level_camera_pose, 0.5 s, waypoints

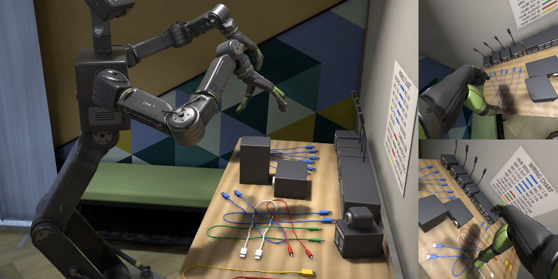R 163 454 1495, 1 100 0, 99 -1 17, 96, tips 15 -24 116, 21 117 118, 4 118 118, -13 118 115, -28 115 94. L 141 385 1822, 0 100 0, -98 0 -18, 74, tips 15 -2 125, 21 -90 126, 4 -92 125, -12 -92 122, -27 -93 108. Base. Camera 794, 0 35 94, 100 0 0
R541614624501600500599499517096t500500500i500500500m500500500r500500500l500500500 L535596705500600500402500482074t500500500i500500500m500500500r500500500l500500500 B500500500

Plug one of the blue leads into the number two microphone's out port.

R551633645503600495599498516096t501511504i500493503m500497501r500499500l500499501 L535596706500600500402500482033t500480500i500522500m500524500r500524500l500524501
